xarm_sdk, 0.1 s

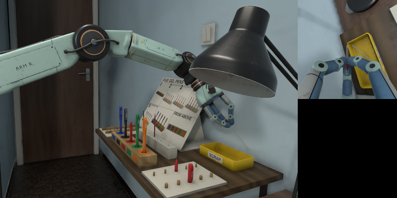R 696 -276 136, 23 -61 -76, -28 71 -65, 1, tips 0 -8 146, 7 4 146, -8 4 146. Base. Camera 31 -698 309, 60 79 -13, 79 -61 2
arm.set_servo_cartesian([696.1, -276.1, 136.4, -139.5, -0.2, -158.7])
arm.set_gripper_position(4)
arm.move_thumb(0.0, -7.9, 146.2)
arm.move_index(7.2, 3.8, 146.4)
arm.move_middle(-8.0, 4.1, 146.3)
base.move(0.0, 0.0, 0.0)

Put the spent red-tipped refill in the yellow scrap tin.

arm.set_servo_cartesian([696.1, -276.0, 113.2, -139.5, -0.2, -158.7])
arm.set_gripper_position(0)
arm.move_thumb(0.0, -2.8, 144.1)
arm.move_index(-0.1, -0.1, 142.4)
arm.move_middle(-1.0, 0.2, 142.2)
